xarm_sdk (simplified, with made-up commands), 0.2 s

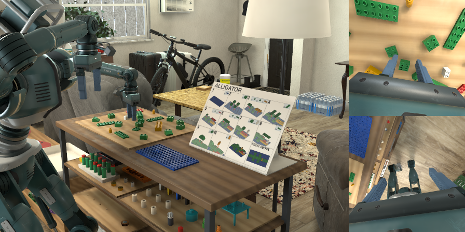R 332 -120 327, 0 0 -100, 0 -100 0, 110. L 277 499 65, -1 0 -100, -63 78 0, 46. Base. Camera 825 -1292 590, -18 95 -27, 98 18 -1
right.set_servo_cartesian([331.5, -119.9, 327.0, -180.0, 0.0, 0.0])
right.set_gripper_position(850)
left.set_servo_cartesian([276.7, 498.8, 64.6, 179.9, -0.4, -140.8])
left.set_gripper_position(358)
base.move(0.0, 0.0, 0.0)

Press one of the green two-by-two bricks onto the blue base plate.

right.set_servo_cartesian([331.4, -119.9, 327.0, -180.0, 0.0, 0.0])
left.set_servo_cartesian([300.7, 517.5, 58.6, 180.0, -0.3, -141.0])
base.move(0.0, -0.1, 0.0)
